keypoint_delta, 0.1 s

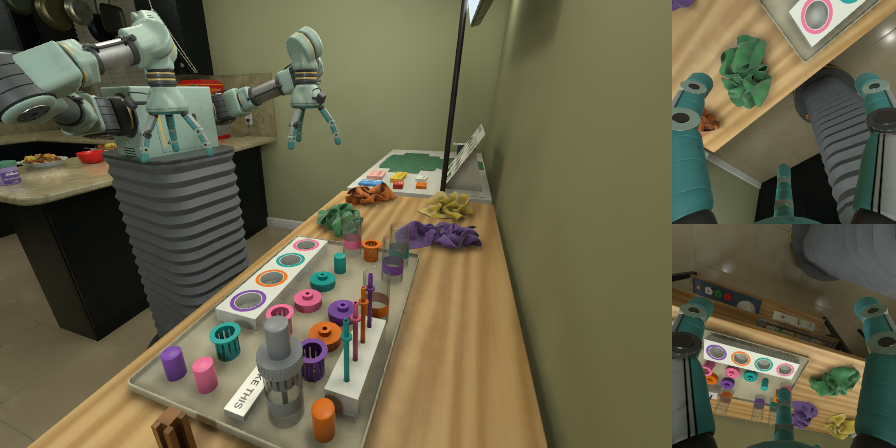R -402 129 792, 0 100 0, 53 0 85, 142, tips 0 -82 147, 71 41 147, -71 41 147. L -80 128 925, 0 100 0, -53 0 -85, 142, tips 0 82 147, 71 -41 147, -71 -41 147. Base. Camera 431, -1 39 92, 100 2 0

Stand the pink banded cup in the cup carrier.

R501500500 L501501500500499499500499499 B516483507
